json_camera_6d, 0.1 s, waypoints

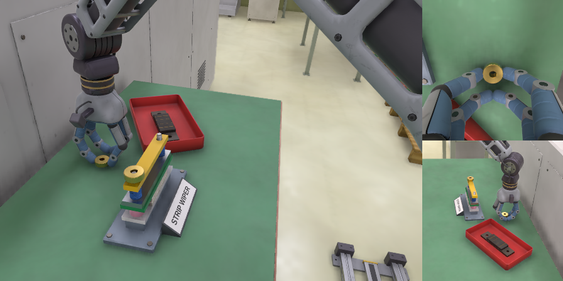R -223 29 703, -7 84 54, -98 -17 13, 24, tips 18 -19 147, 18 21 147, -18 7 142, -18 -6 142. Base. Camera 433, 6 -84 -54
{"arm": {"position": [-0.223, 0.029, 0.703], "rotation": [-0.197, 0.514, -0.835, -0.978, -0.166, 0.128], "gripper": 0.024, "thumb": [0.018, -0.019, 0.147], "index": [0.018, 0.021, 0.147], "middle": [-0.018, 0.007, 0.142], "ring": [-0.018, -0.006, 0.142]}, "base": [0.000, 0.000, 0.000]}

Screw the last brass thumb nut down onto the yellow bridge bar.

{"arm": {"position": [-0.223, 0.028, 0.702], "rotation": [-0.204, 0.512, -0.834, -0.977, -0.165, 0.137], "gripper": 0.011, "thumb": [0.018, -0.008, 0.143], "index": [0.018, 0.005, 0.141], "middle": [-0.018, 0.007, 0.143], "ring": [-0.018, -0.006, 0.143]}, "base": [0.000, 0.000, 0.000]}
